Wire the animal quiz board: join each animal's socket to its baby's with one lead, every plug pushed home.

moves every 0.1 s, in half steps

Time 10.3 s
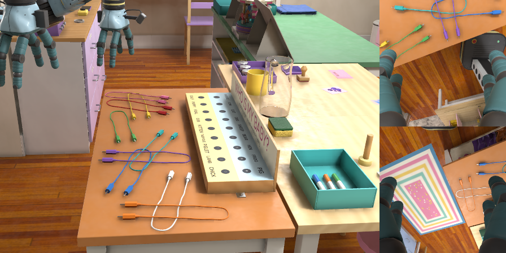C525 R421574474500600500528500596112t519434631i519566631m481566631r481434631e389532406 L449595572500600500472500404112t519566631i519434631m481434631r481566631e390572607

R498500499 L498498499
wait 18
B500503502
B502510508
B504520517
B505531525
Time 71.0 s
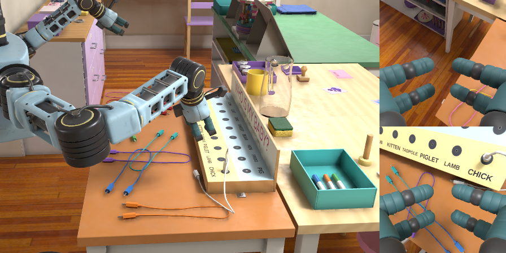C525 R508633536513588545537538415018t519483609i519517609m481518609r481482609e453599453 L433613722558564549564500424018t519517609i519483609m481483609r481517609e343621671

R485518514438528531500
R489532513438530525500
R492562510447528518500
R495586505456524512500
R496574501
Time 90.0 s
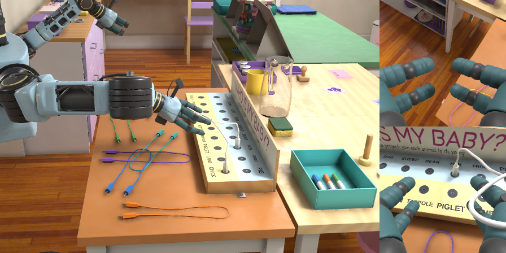C525 R509642569585548523527500404066t519459630i519541631m481541631r481460631e471591484 L433613722558564549564500424018t519517609i519483609m481483609r481517609e343621671

R452506583t500503498i500496500m500496500r500504499
R448502592t500501495i500500496m500500495r500501494
R451496596t500503491i500497491m500497491r500503491
R454490593t500503491m500499490r500501490
R466490573t500502496i500497494m500498494r500502495
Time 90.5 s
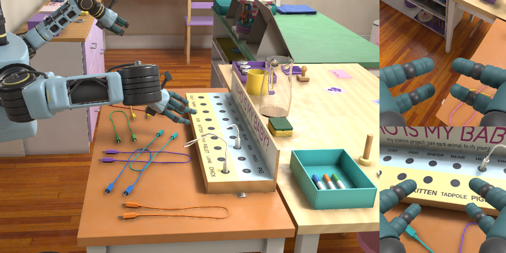C525 R499642587585548523526500403060t519462621i519539624m481539623r481462623e473591505 L433613722558565549565500424018t519517609i519483609m481483609r481517609e343621671

R479492545t500503499i500495499m500495499r500505499
Rt500499500i500499499m500499500r500500499
Rt500504499i500495499m500494499r500505499
Rt500507497i500489497m500489497r500510497
Rt500510497i500485497m500485496r500515496
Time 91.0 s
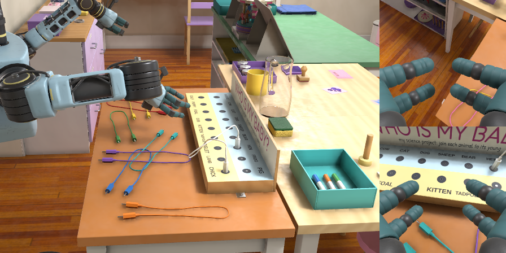C525 R497641593585548523526500404054t519465620i519535621m481534621r481465620e473591511 L433613722558564549564500424018t519517609i519483609m481483609r481517609e343621671

Rt500497500i500504498m500504498r500496499
Rm500509500
hold
hold
Ri500502500
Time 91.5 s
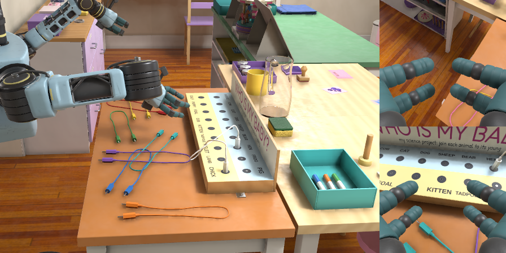C525 R497641593585548523527500404055t519464619i519535619m481535619r481465619e473591511 L433613722558564549564500424018t519517609i519483609m481483609r481517609e343621671

R499494498502500501500t500507494i500492493m500493493r500508493
R499474496509502512500t500511490i500488490m500489490r500512490
R499452496521504523500t500510491m500489491
R498446494529510540500t500509495i500491495m500491495r500509495
R498454492534514551500t500509499i500491498m500491498r500509498
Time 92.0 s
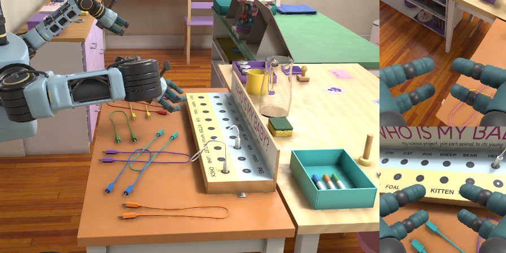C525 R497636593580555526524511403033t519475609i519525610m481525610r481475610e473590507 L433613722559564549564500424018t519517609i519483609m481483609r481517609e343621671

R494470493532520558500t500502499i500498499m500498499r500503499
R492484494529526561500t500504500i500496500m500495500r500504500e501500473
R490492494522534560500t500502498i500496498m500496497r500503498
R486496495517540557500t500506497i500492496m500492495r500507496
R487496497512546555500t500501500i500498499m500498499r500502499
